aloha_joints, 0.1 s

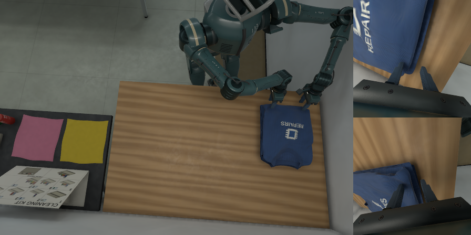R joints 93 -15 -106 78 -105 77 30, 426 153 851, 35 -3 -94, -86 39 -33, 44. L joints 95 66 -112 106 78 -55 -70, 496 319 845, 33 -9 -94, -86 38 -34, 44. Torso joints 345. Base. Camera 579 -464 2018, -21 6 -98, 33 94 -1
[1.667, 1.157, -1.948, 1.845, 1.359, -0.961, -1.214, 0.40, 1.615, -0.260, -1.857, 1.369, -1.830, 1.345, 0.532, 0.40, 0.345, 0.000, 0.000, 0.000]

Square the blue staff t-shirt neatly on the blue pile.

[1.695, 1.152, -1.930, 1.844, 1.396, -1.016, -1.229, 0.40, 1.639, -0.251, -1.829, 1.370, -1.798, 1.370, 0.507, 0.40, 0.345, 0.000, 0.000, 0.000]
